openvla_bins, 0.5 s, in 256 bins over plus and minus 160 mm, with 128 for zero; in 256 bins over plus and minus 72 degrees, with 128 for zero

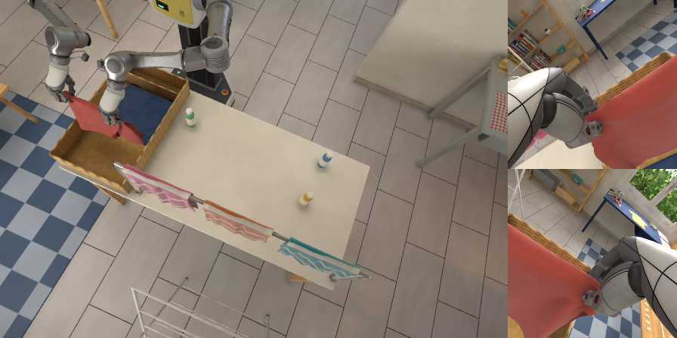R -740 -293 1220, -12 37 92, -39 84 -38, 3, tips 18 44 133, 25 63 135, 7 63 136, -11 59 132. L -557 -211 1209, -12 37 92, 39 -84 38, 4, tips 18 -44 132, 25 -64 135, 6 -65 135, -11 -61 132. Base. Camera 2218, 10 -34 -93

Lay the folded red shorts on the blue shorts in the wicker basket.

127 134 168 128 128 128 0 128 128 128 128 127 128 128 128 128 128 128 128 128 134 168 128 128 128 0 128 128 128 128 128 128 128 128 128 128 128 128 128 128 128
